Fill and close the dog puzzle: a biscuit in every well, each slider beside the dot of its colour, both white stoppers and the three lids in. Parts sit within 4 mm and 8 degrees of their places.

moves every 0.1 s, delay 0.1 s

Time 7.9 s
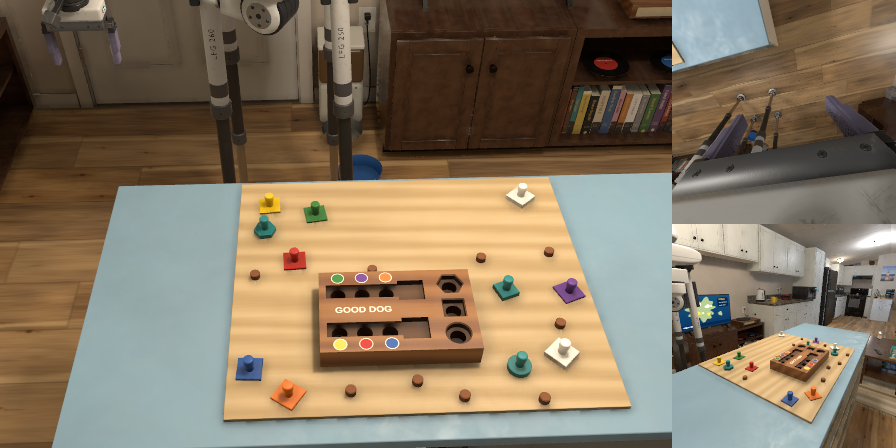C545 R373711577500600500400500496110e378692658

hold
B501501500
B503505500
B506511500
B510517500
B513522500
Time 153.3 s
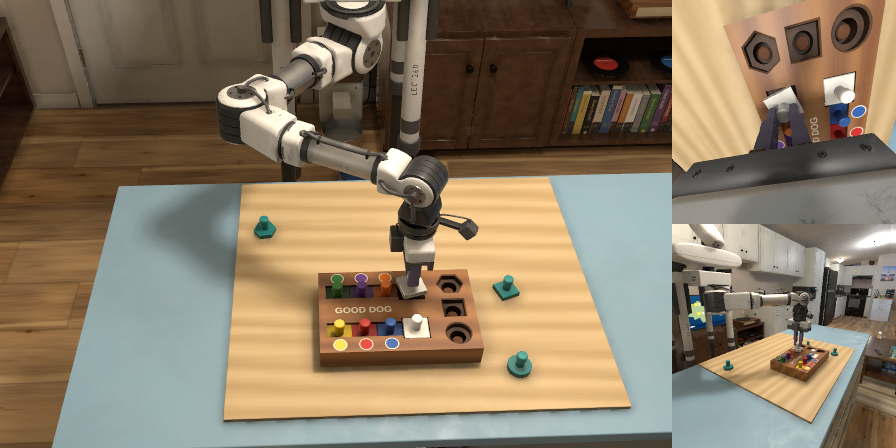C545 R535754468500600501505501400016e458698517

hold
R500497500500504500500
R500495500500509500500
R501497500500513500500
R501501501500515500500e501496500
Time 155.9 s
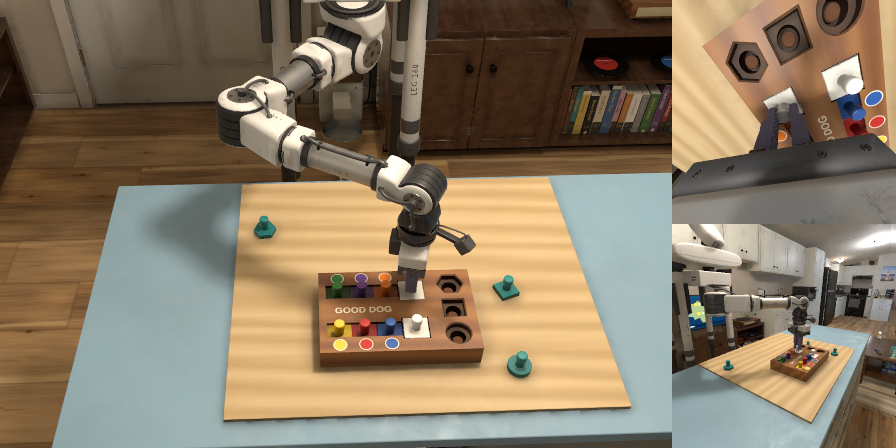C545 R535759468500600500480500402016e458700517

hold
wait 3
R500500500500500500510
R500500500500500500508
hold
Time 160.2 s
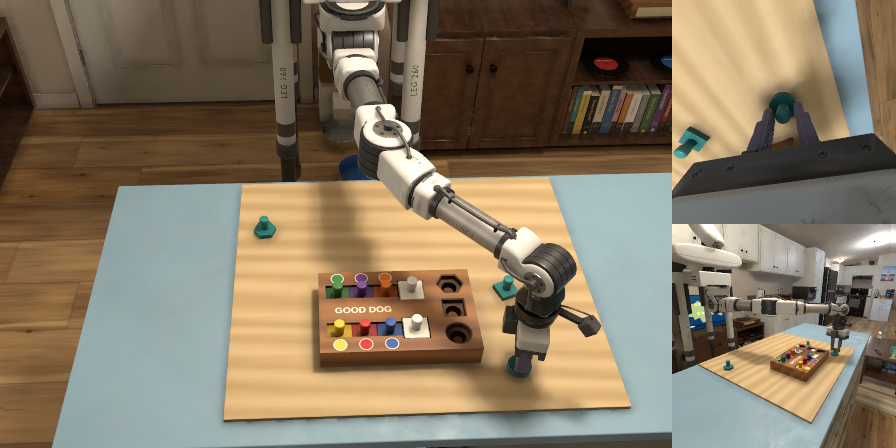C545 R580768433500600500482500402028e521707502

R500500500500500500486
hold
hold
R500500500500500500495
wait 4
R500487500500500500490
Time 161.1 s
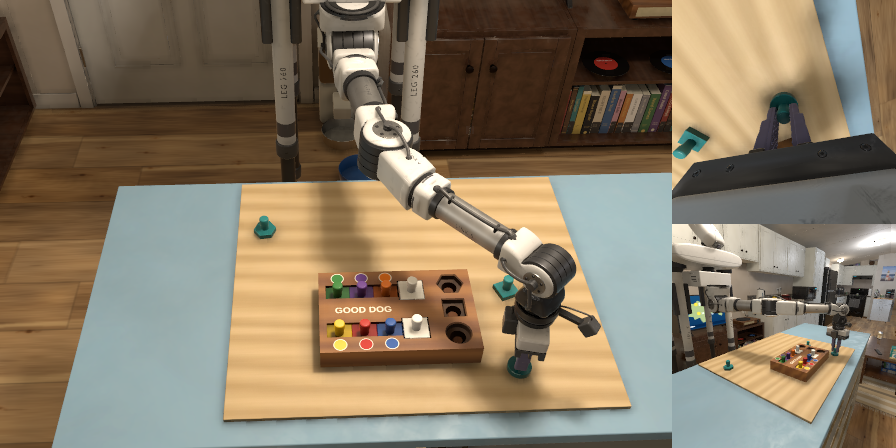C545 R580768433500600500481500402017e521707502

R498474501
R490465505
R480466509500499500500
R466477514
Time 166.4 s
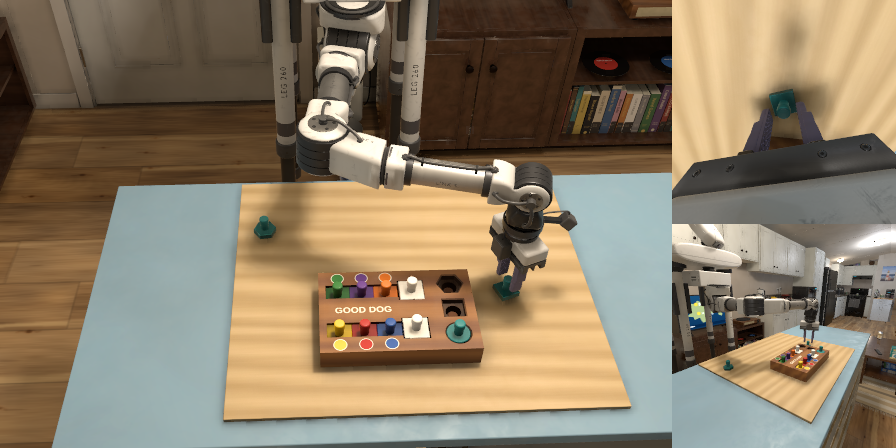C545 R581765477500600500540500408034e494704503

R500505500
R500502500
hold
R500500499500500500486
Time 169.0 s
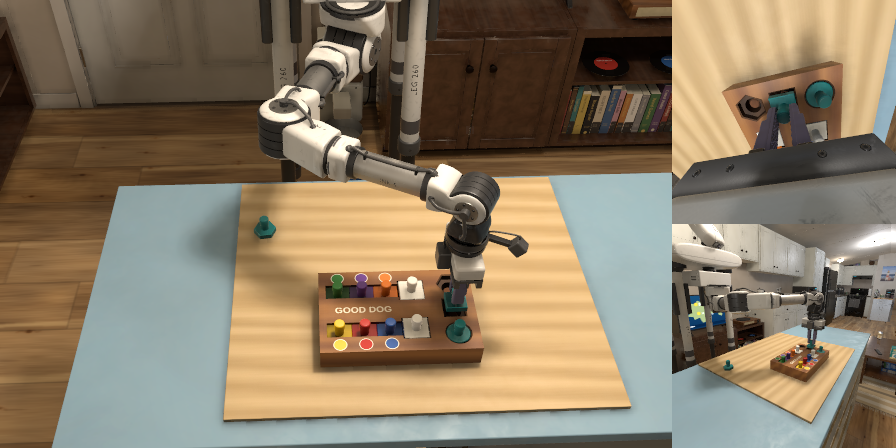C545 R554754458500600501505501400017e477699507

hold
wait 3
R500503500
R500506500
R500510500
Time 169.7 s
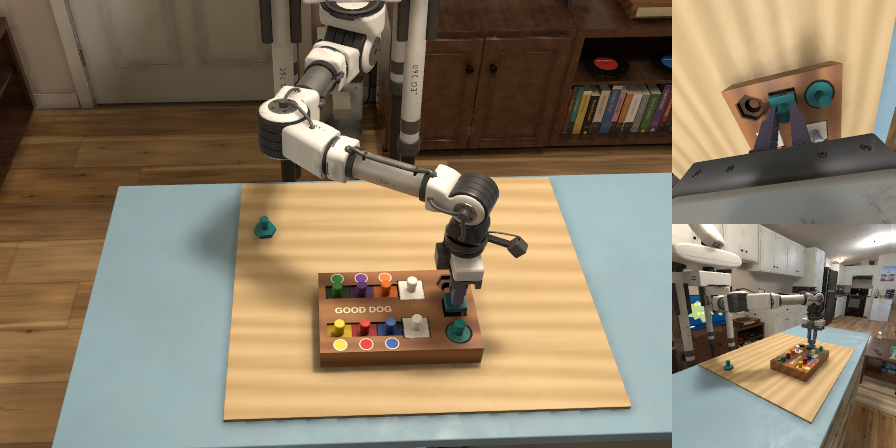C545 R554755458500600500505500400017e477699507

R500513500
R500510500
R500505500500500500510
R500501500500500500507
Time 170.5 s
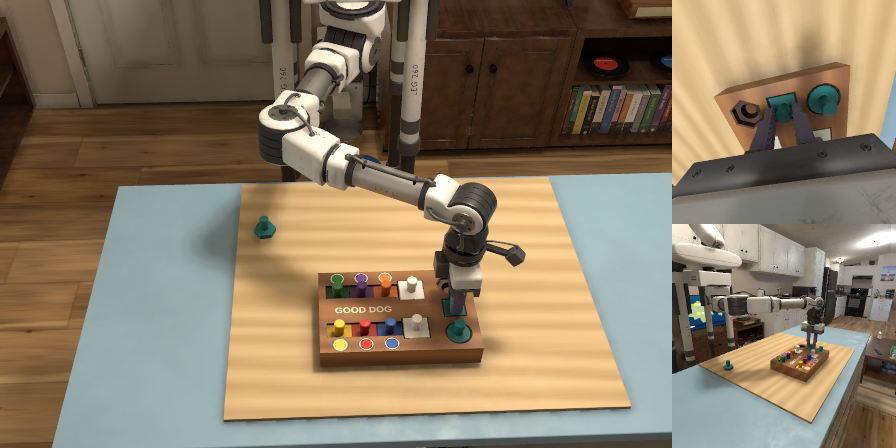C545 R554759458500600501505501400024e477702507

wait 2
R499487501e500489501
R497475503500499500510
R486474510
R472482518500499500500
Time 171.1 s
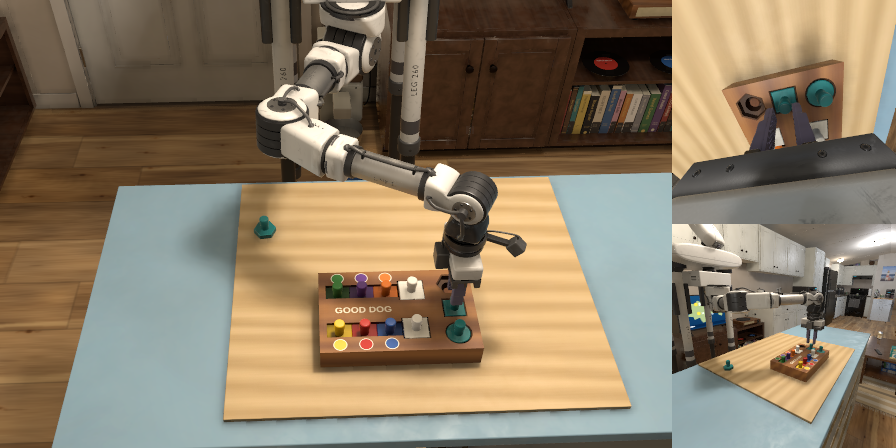C545 R553753459500600500506500400024e477698508

R462490524500499500500
R458496528e457497524
R456499529500499500500e456498528
R455500529501498500500e457500531
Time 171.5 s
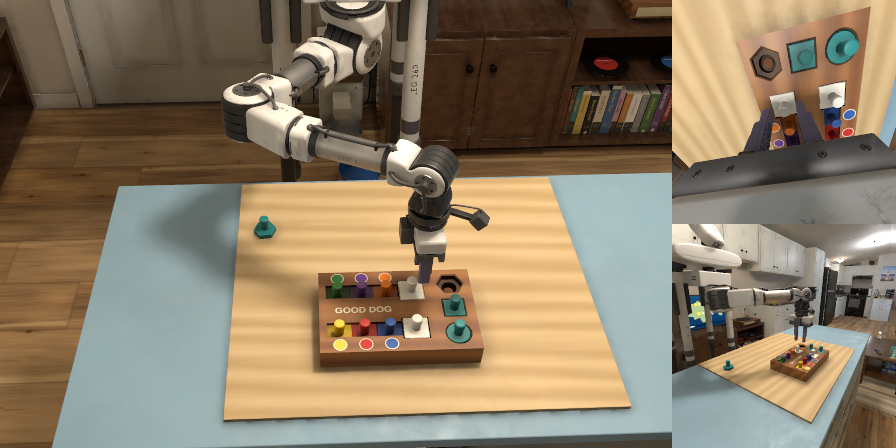C545 R537749469500600500507500400034e461696515

R455501529501498500500e460501533
R456501529e463500535
R456500529501499500500
R456500529501498500500
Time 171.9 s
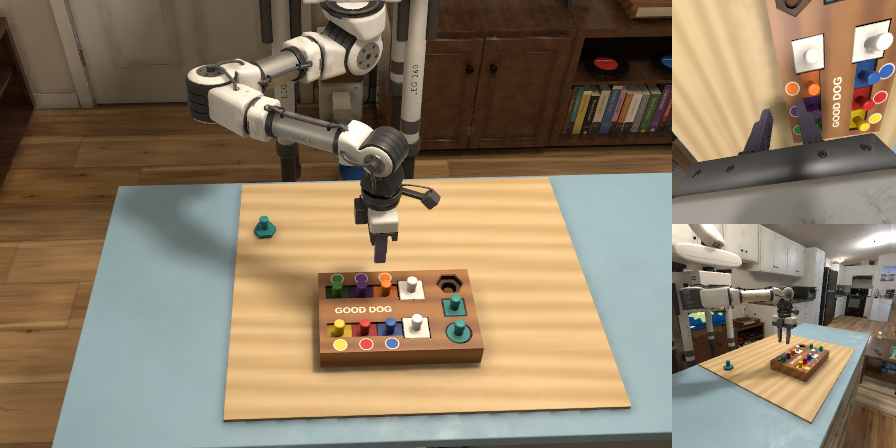C545 R518749481501600500509500400034e444696530

R456501529
R456502529500498501500e471504545
R455502529e473502549
R456502529e476503551
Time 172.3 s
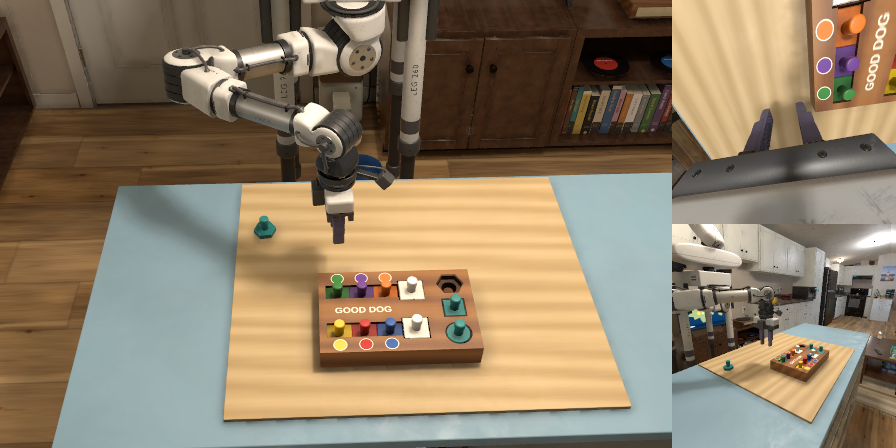C545 R499749493500600500512500401034e430699548

R456504529501499500500e480507551
R456505528501498500500e483509552
R456507528e486511554
R458510528500498500500e490512554
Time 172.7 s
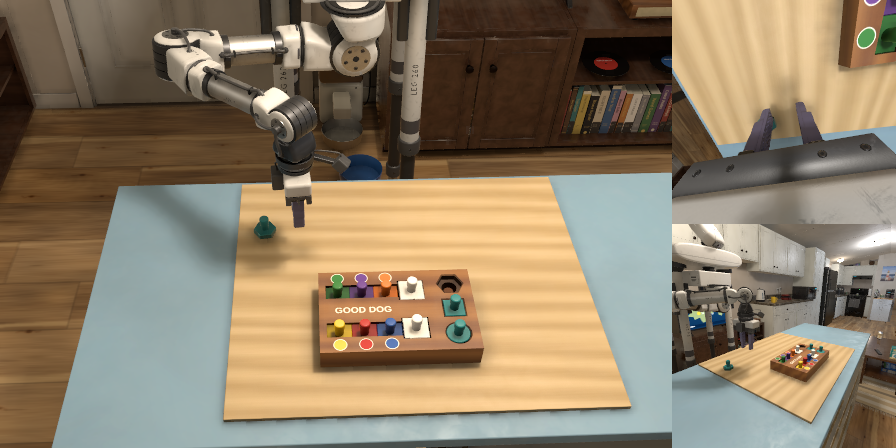C545 R480751505501600500513500401034e421701570

R463513525e494512548
R469515520e498509538
R481515513501499500500e499509524
R490513506
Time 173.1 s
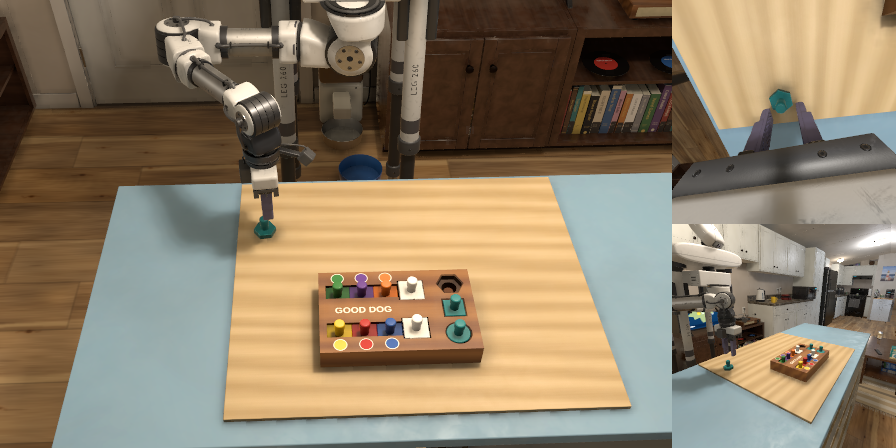C545 R467756514501600500515499401034e418706590

R497508502
R499503501500500501500
R500500500
hold
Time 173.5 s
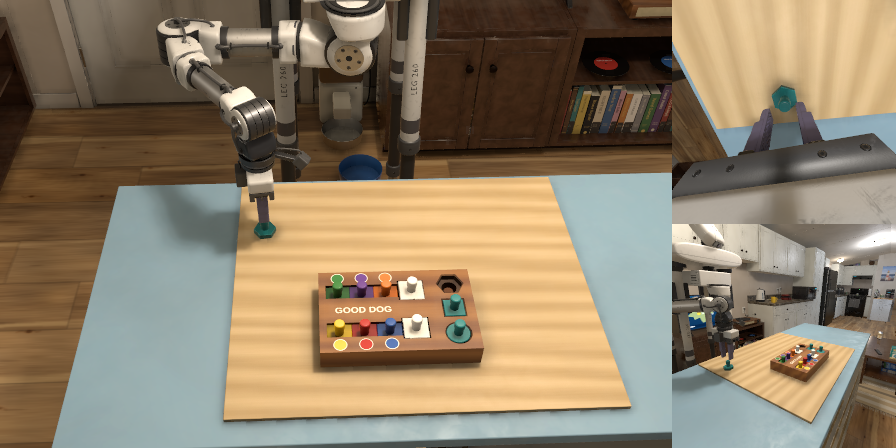C545 R464759516501600500516500401034e418709594

hold
hold
hold
R500508499
R500516498500501500495
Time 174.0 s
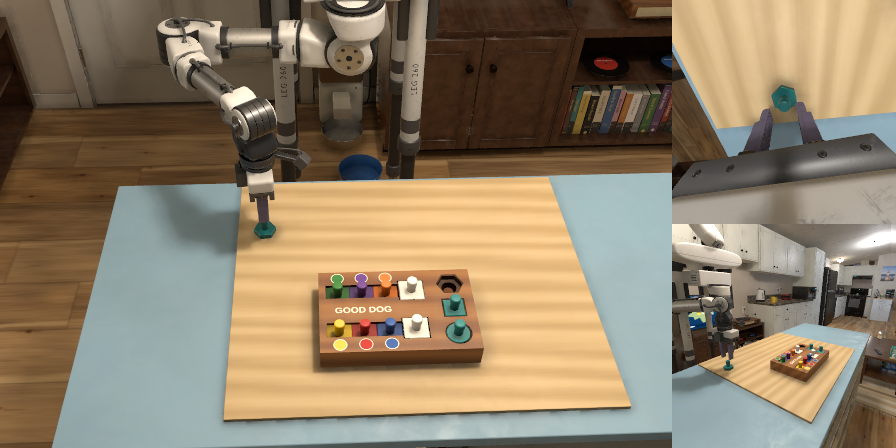C545 R464759516500600500516500401034e418708593

R500518498
R500515500
R500510500
R500505500
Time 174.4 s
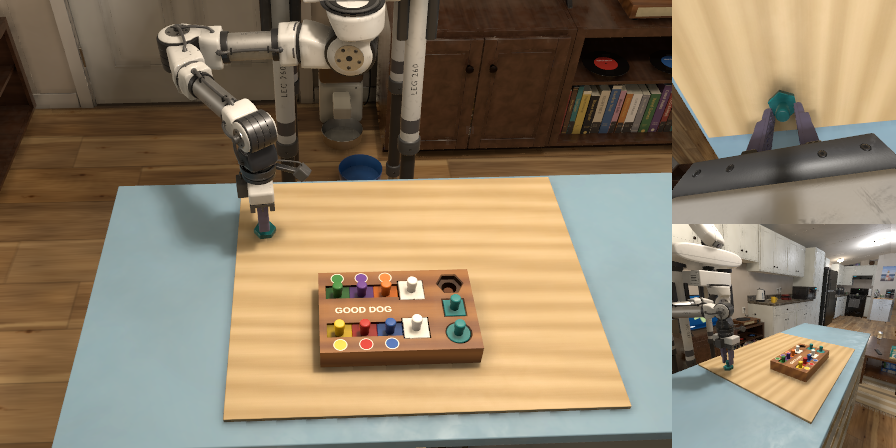C545 R465766515500600500515500401029e418712593

hold
hold
R500500500500500500485
hold
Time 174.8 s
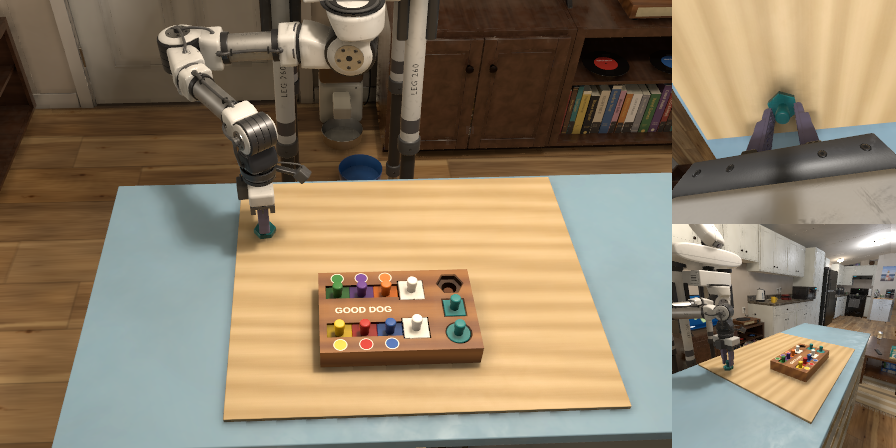C545 R464767515500600500515500401022e418713593

hold
hold
R500500500500500500495
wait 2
R503488499500500500490
R507477496e499485491
R519474491
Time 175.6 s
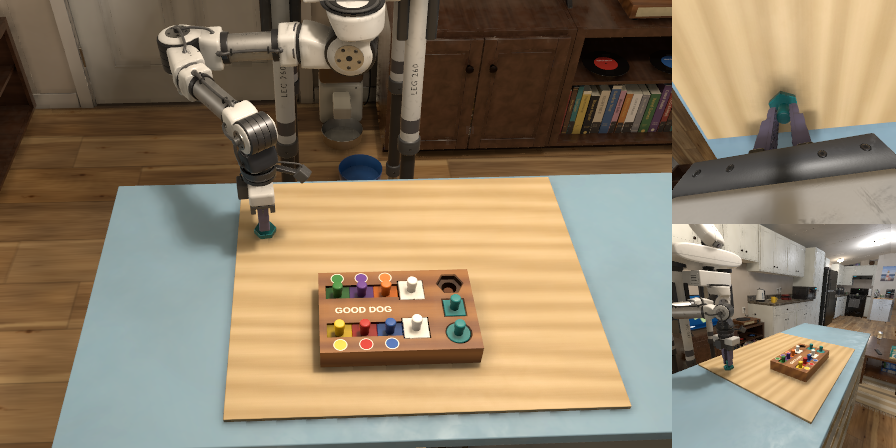C545 R465765515500600500515500401017e418712593

R531478485500501500500
R540483480
R544488478500502500500e508489449
R547492477e512490446
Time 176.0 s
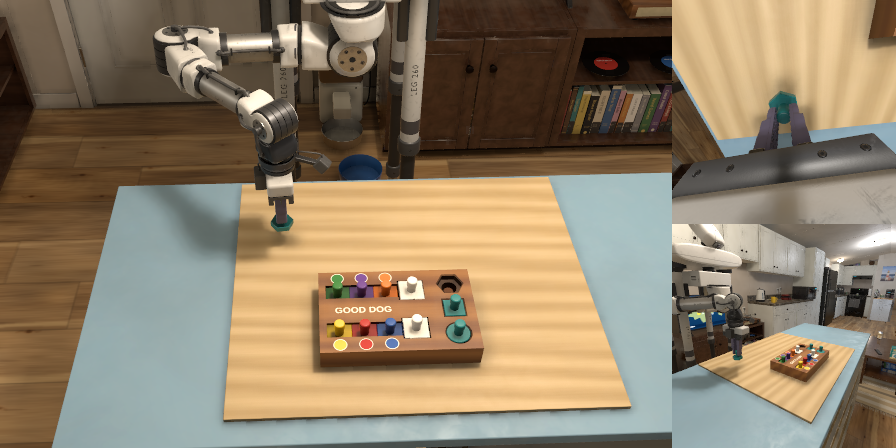C545 R476756509500600500514500401017e419706579

R548494476500501499500e516491446
R547496476500502499500e519493448
R547497477e523492450
R547498477499502500500
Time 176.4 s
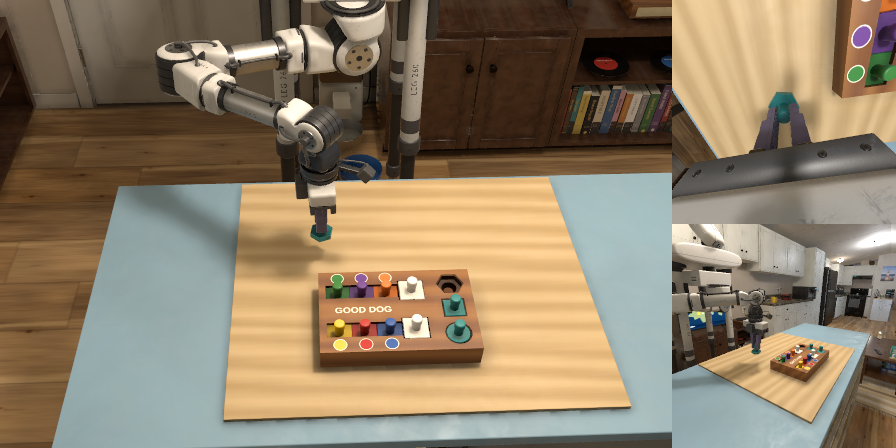C545 R494753501500600501512501401016e425702556

R548498476
R548499476
R547500477500501499500e533496459
R547500477500502499500
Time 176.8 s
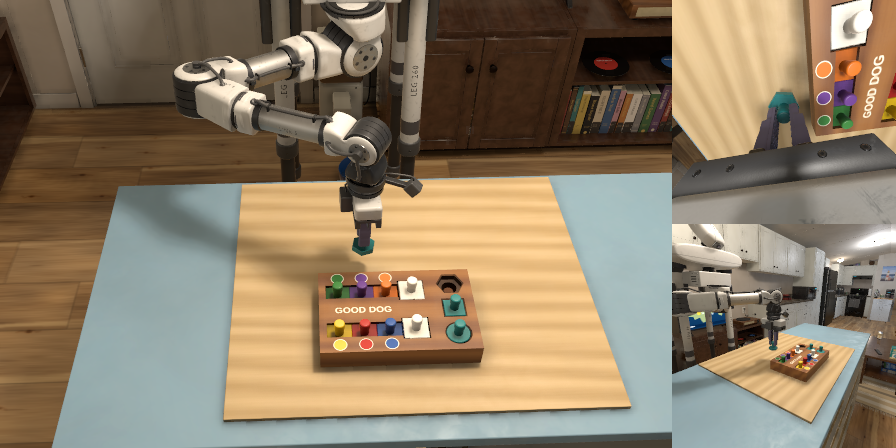C545 R514752491500600500510500400016e438700536

R547499476499502500500
R547500476499502500500
R546500477e541497470
R542501480500501500500e539496475
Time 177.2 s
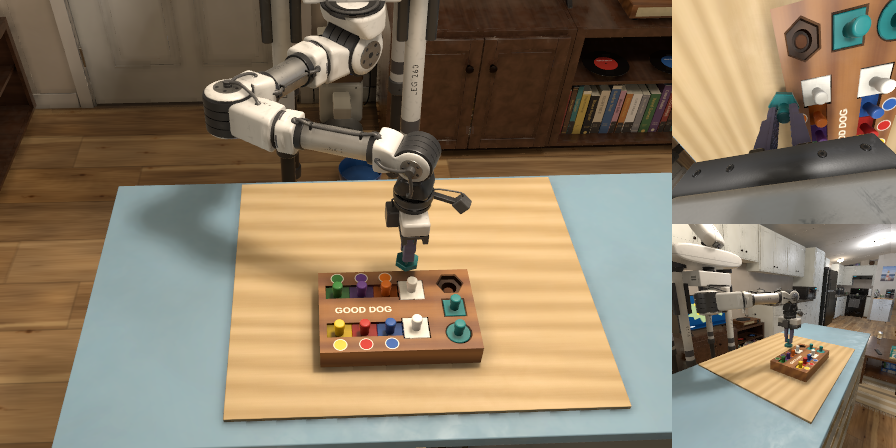C545 R536753480500600501507501400016e454699520

R536501483500502500500
R526503487
R516504492
R507503496
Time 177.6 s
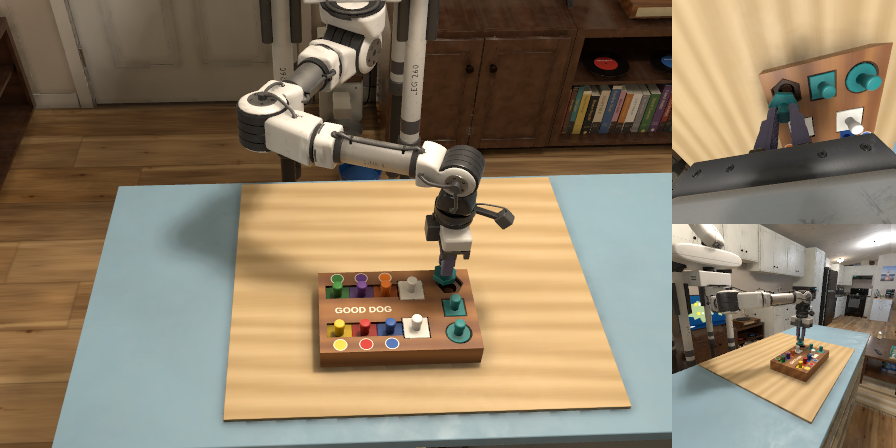C545 R551753473500600501505501400016e469698511

hold
hold
hold
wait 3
R500497500500505500500
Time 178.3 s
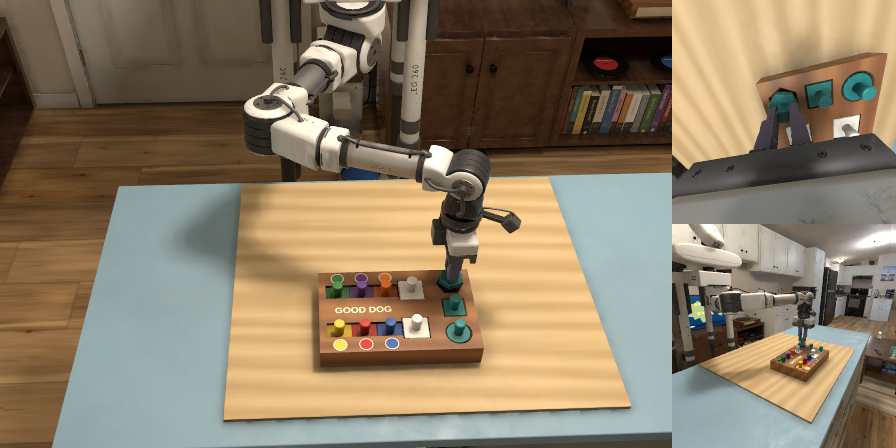C545 R553754472500600501505501400016e471699510

R500495500500509500500
R499496500500513500500
R499500500500516500500
R500503500500513500500
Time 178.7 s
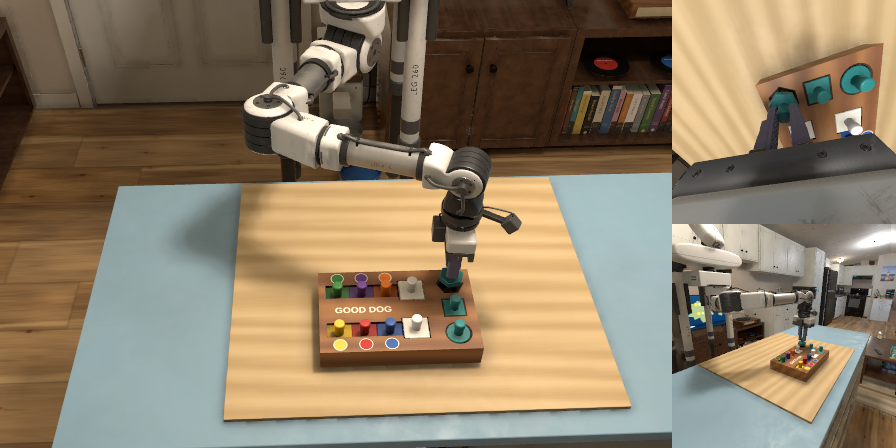C545 R553753472500600501493501400016e471698510

R500504500500508500500e498499501
Re499496501
hold
hold
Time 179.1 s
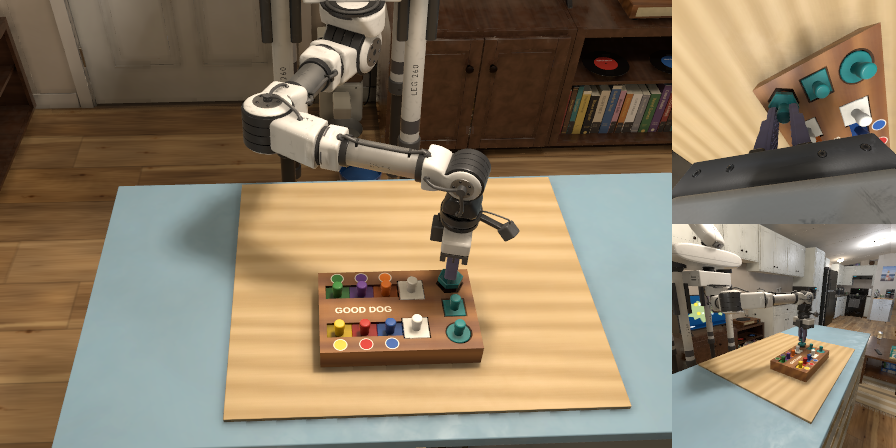C545 R553754472500600501480501402016e470698510

hold
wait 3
R500503501500501500500
R500506501
R500510500
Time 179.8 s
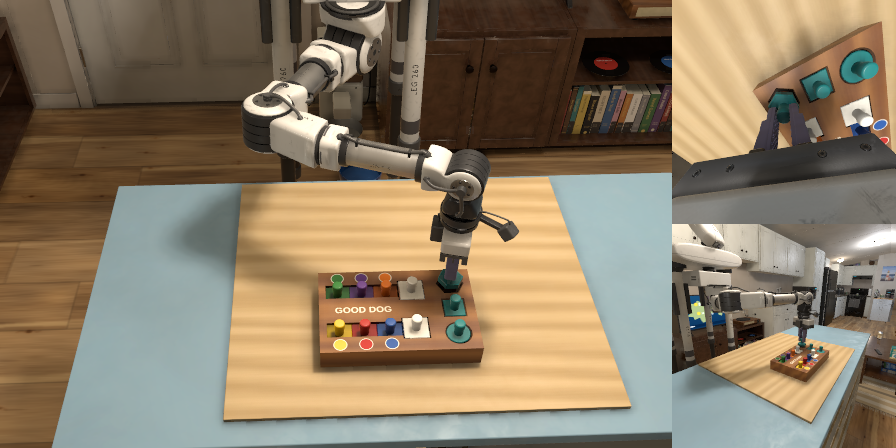C545 R553755473500600501479501402016e470698510

R500512500
R500510500
R500506500500500500510
R500502500500500500508
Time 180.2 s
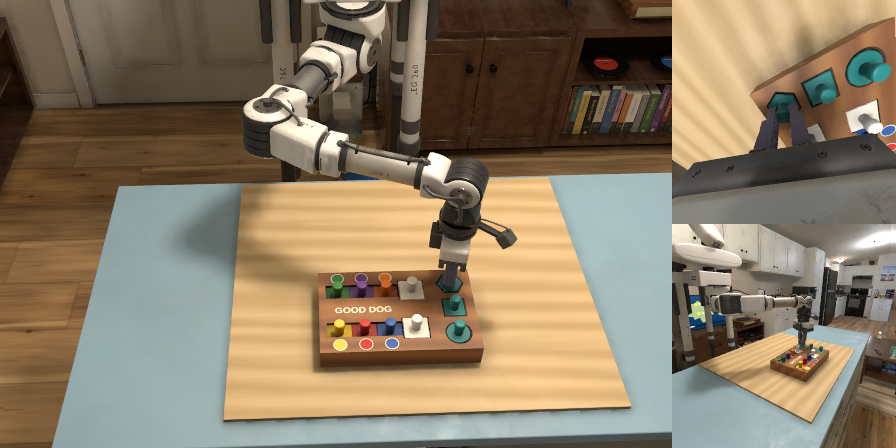C545 R553759472500600501479501402016e470700510

hold
hold
hold
hold
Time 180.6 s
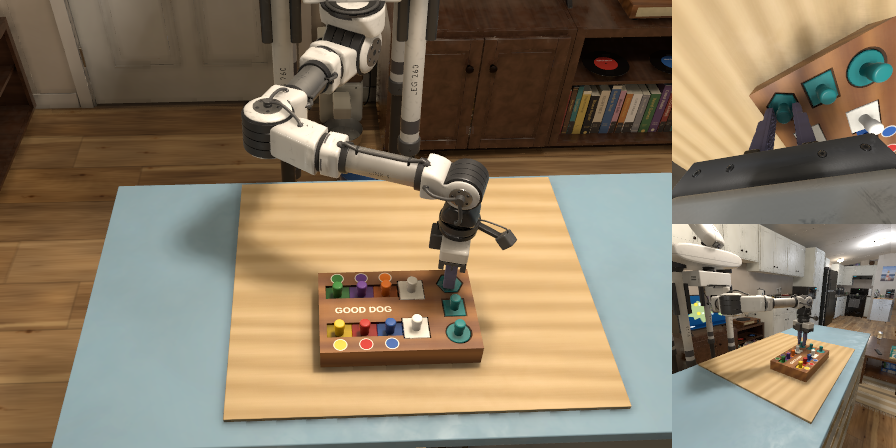C545 R553759472500600501479501402024e470701510

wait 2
R500489500
R500477501
R499467505
R497462510500500500540e494479506
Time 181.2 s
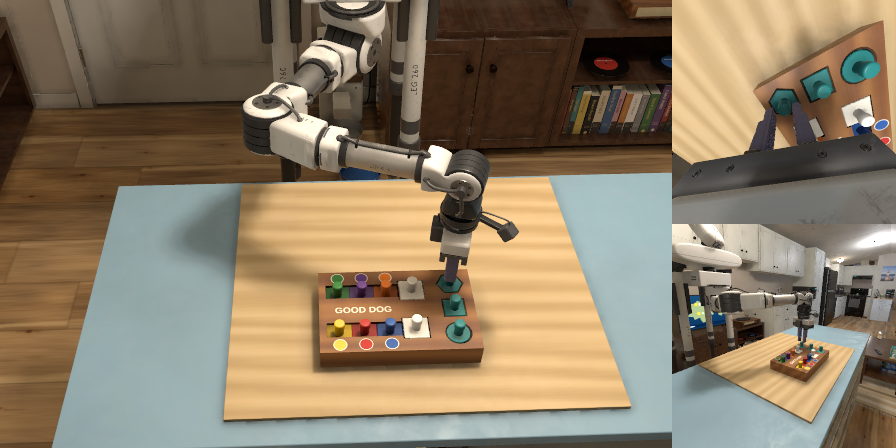C545 R553753473500600501479501402024e470699510

R494459518500500500540e491475509
R491459525500500500540
R490464528500500500540
R491470527500500500540
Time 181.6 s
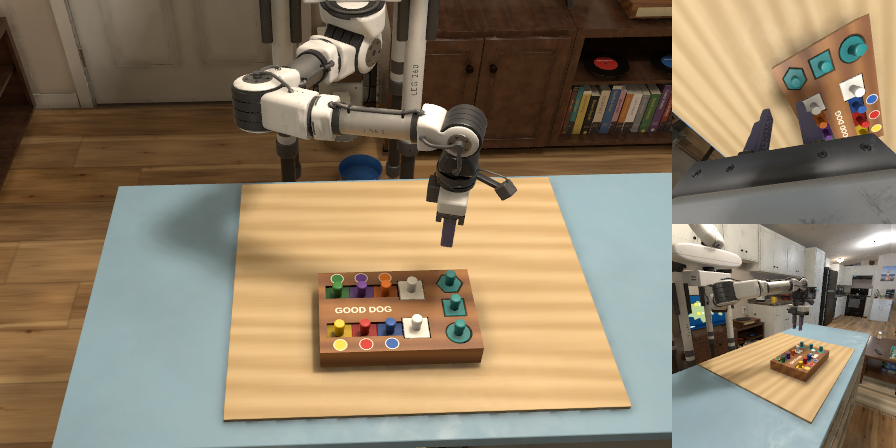C545 R550738479501600500479500402034e467690514

R493479521501500500540
R495487514501500500540
R497494506500500501533
R499498502
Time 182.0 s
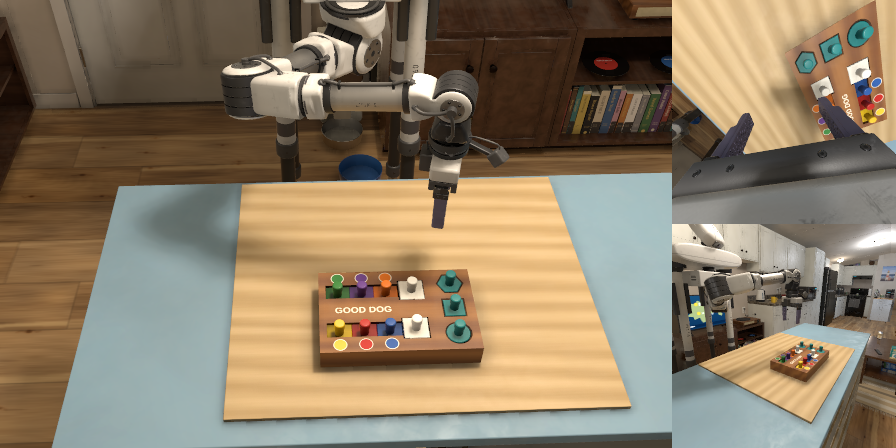C545 R547728489501600500479500402099e462686517

hold
hold
hold
R500500500
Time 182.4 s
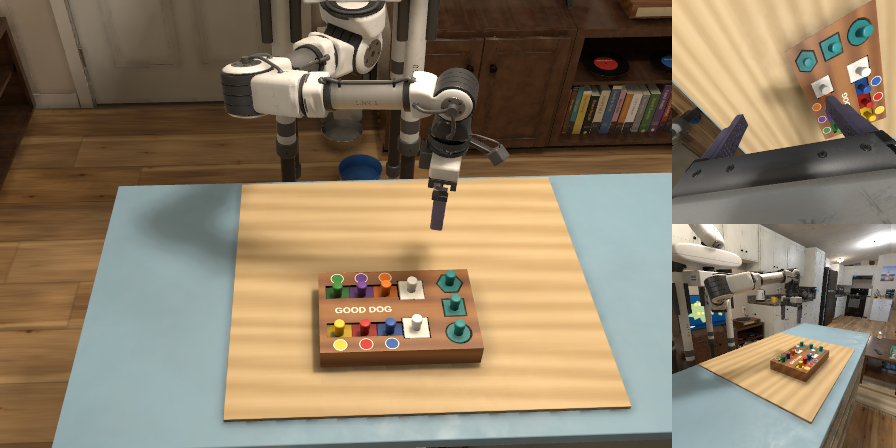C545 R547728489500600500479500402110e462685518

hold
hold
hold
hold
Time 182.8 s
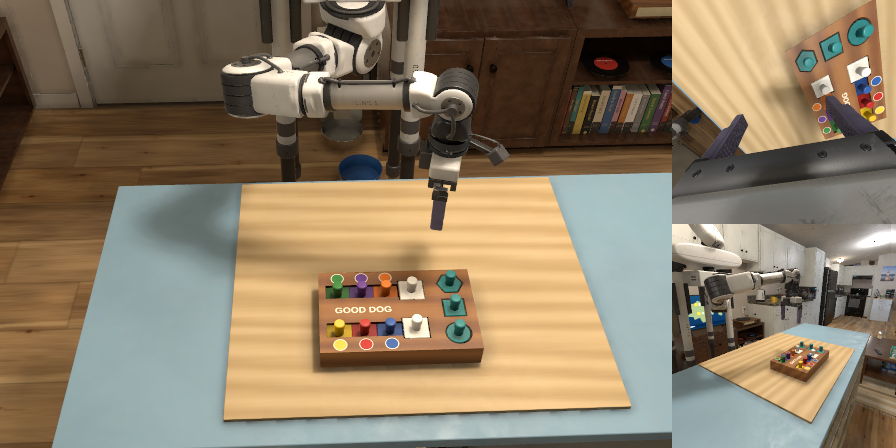C545 R547728489500600500479500402110e462685518

done
